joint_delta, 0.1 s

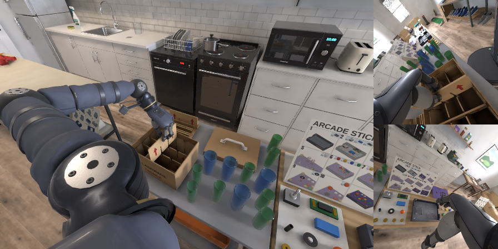R joints 109 57 -68 122 -95 101 -118, 451 -217 1270, 0 0 -100, 100 0 0, 96, tips 15 -12 123, 21 106 124, 4 106 125, -13 107 122, -28 104 102. L joints 90 112 -104 103 125 -69 -85, 290 504 982, -1 -1 -100, -44 90 0, 0, tips 15 -38 125, 25 -52 126, 7 -54 125, -10 -42 57, -21 -41 52. Torso joints 756. Base. Head 54 42. Camera 99 68 1474, 43 60 -67, 81 -58 0

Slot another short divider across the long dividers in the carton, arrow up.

L499498495498501505496500t502492498i499505498m500504498r500500500l501501501 B500500500 E500500
